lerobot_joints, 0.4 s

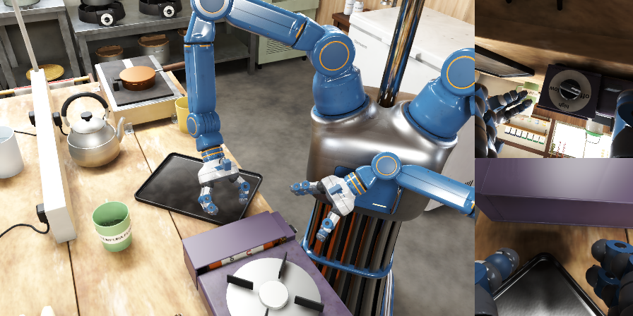R joints 66 43 14 119 63 26 -77, 357 -338 84, 49 50 -71, 72 -70 0, 66, tips 0 -45 116, 15 44 117, -15 44 117. L joints 52 110 43 136 5 -56 159, 304 -125 78, 42 -70 -58, 71 65 -28, 115, tips 0 72 116, 15 -71 117, -15 -71 117. Torso joints 248. Camera 1059 -55 819, -74 -27 -61, -35 94 1
{"right_j1.pos": 66.4, "right_j2.pos": 43.5, "right_j3.pos": 13.7, "right_j4.pos": 119.3, "right_j5.pos": 62.6, "right_j6.pos": 26.5, "right_j7.pos": -77.0, "right_grip.pos": 57, "right_thumb_x.pos": 0.0, "right_thumb_y.pos": -44.5, "right_thumb_z.pos": 116.2, "right_index_x.pos": 15.3, "right_index_y.pos": 43.7, "right_index_z.pos": 117.2, "right_middle_x.pos": -15.3, "right_middle_y.pos": 43.7, "right_middle_z.pos": 117.2, "left_j1.pos": 51.8, "left_j2.pos": 110.4, "left_j3.pos": 42.8, "left_j4.pos": 136.1, "left_j5.pos": 5.1, "left_j6.pos": -56.1, "left_j7.pos": 159.5, "left_grip.pos": 100, "left_thumb_x.pos": 0.0, "left_thumb_y.pos": 71.9, "left_thumb_z.pos": 115.6, "left_index_x.pos": 15.2, "left_index_y.pos": -70.6, "left_index_z.pos": 117.3, "left_middle_x.pos": -15.2, "left_middle_y.pos": -70.6, "left_middle_z.pos": 117.3, "t1.pos": 247.9}

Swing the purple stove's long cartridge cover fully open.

{"right_j1.pos": 66.0, "right_j2.pos": 48.7, "right_j3.pos": 17.6, "right_j4.pos": 118.0, "right_j5.pos": 67.3, "right_j6.pos": 21.0, "right_j7.pos": -81.1, "right_grip.pos": 58, "right_thumb_x.pos": 0.0, "right_thumb_y.pos": -44.8, "right_thumb_z.pos": 116.2, "right_index_x.pos": 15.3, "right_index_y.pos": 43.1, "right_index_z.pos": 117.6, "right_middle_x.pos": -15.3, "right_middle_y.pos": 43.1, "right_middle_z.pos": 117.6, "left_j1.pos": 51.8, "left_j2.pos": 110.4, "left_j3.pos": 42.9, "left_j4.pos": 136.1, "left_j5.pos": 5.1, "left_j6.pos": -56.1, "left_j7.pos": 159.5, "left_grip.pos": 100, "left_thumb_x.pos": 0.0, "left_thumb_y.pos": 72.0, "left_thumb_z.pos": 115.6, "left_index_x.pos": 15.2, "left_index_y.pos": -70.7, "left_index_z.pos": 117.3, "left_middle_x.pos": -15.2, "left_middle_y.pos": -70.7, "left_middle_z.pos": 117.3, "t1.pos": 247.8}
